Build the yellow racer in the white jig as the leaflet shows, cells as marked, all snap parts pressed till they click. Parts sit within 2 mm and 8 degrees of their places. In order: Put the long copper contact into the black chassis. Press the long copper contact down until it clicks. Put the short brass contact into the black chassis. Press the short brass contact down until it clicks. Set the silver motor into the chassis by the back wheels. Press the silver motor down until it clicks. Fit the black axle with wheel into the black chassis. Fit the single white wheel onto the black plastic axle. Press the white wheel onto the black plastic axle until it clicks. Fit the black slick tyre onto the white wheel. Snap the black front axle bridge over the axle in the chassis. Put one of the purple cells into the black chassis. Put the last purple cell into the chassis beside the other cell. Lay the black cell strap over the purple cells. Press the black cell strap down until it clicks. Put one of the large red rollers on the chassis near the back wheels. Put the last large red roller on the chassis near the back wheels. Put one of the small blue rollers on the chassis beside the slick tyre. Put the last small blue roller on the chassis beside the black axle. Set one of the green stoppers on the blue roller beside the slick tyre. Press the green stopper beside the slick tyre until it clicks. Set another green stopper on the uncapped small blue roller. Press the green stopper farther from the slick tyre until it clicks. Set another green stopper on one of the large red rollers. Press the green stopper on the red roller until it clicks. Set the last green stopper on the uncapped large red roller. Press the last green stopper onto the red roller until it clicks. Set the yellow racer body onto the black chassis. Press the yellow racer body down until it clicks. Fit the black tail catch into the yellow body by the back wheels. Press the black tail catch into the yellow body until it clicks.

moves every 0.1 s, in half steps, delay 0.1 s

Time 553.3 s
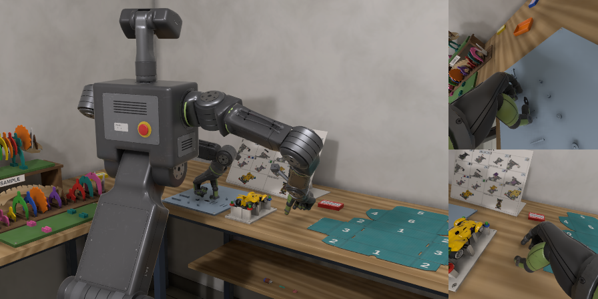C513 R555652676472585544567484572017t515524624i515570625m507544574r490540566l479539560e546573575 L479662731501600500583499444017t517475606i518430608m506456574r490460567l479461560e428598731

L497506499
L497506499
L497506499
L497504499
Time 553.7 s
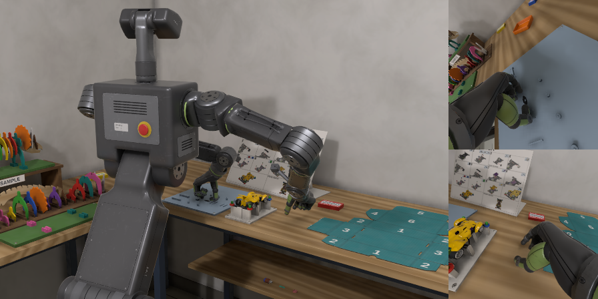C513 R555652676472585544567484572017t515524624i515570625m507544574r490540566l479539560e546573575 L479663731501600500583499444017t517475606i518430608m506456574r490460567l479461560e428598730

L497502499
L497498499
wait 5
Lt500495500i500505500
hold
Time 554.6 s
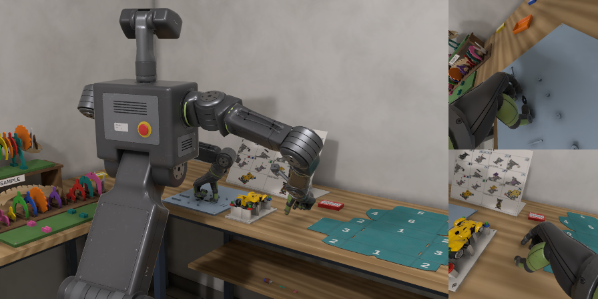C513 R555652676472585544567484572017t515524624i515570625m507544574r490540566l479539560e546573575 L479664731501600500583499444017t517475606i518430608m506456574r490460567l479461560e428599730

Li500505500
Li500505500
Li501505500
Lt501499500i501505500
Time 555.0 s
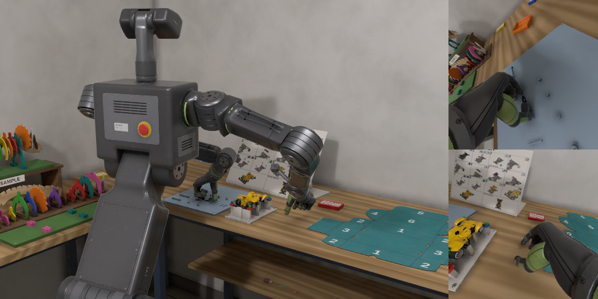C513 R555652676472585544567484572017t515524624i515570625m507544574r490540566l479539560e546573575 L479664731501600500583499444009t517470606i518436608m506457574r490460567l479461560e428599730

Lt501497500i501505500
Lt500496500i500505500
L498500501t500496500i500505500
Lt500500499i500502498r500500499l500500499
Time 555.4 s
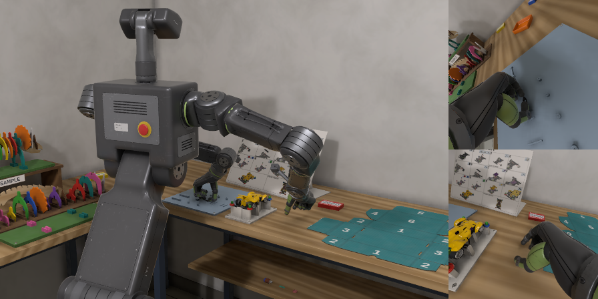C513 R555652676472585544567484572017t515524624i515570625m507544574r490540566l479539560e546573575 L479664731501600500583499444005t518468607i518441609m506456574r490460567l479461560e428599730

Lt501498498i501504497m500500498r500500497l500500497
Lm500500497
Lt500497499i500504499m500500497r500500497
L499500498t500497500m500500497r500500497l501500498
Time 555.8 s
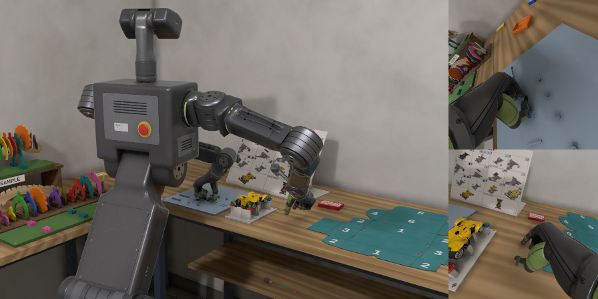C513 R555652676472585544567484572017t515524624i515570625m507544574r490540566l479539560e546573575 L479664731501600500583499444001t518466605i519444607m506457572r490460564l479461558e428599730

Lt499498502i500502502m500500503r500500503l500500502
Lt500500501i500499501r500500503
L497502499t500498499i500501499m500500502r500500502l500500502
L497502499i500502498m500500497r500500497l501500497
